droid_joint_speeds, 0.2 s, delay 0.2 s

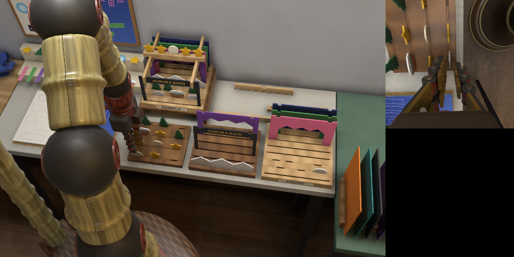R joints -50 11 36 111 -1 22 108, 308 331 76, 1 -1 -100, -83 -55 0, 13. Torso joints 249. Base. Camera -62 -368 1172, 39 45 -81, 70 -71 -6

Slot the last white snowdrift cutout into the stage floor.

[0.00, 0.02, 0.01, -0.02, 0.00, -0.02, 0.00, 0.90, 0.000, 0.000, 0.000, 0.00]
